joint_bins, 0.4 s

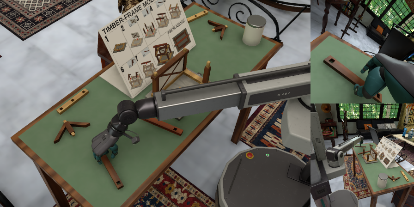R joints -37 87 273 15 -52 -25, 699 554 41, 0 1 -100, 55 84 1, 19, tips 15 20 122, 15 72 123, 6 36 87, -8 31 78, -18 32 71. Torso joints 697. Base. Camera 248 1066 1188, 27 -57 -78, -90 -44 0

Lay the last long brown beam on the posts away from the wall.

128 122 129 129 134 126 19 128 133 128 128 127 128 128 128 128 128 128 128 128 128 128 128 128 128 128
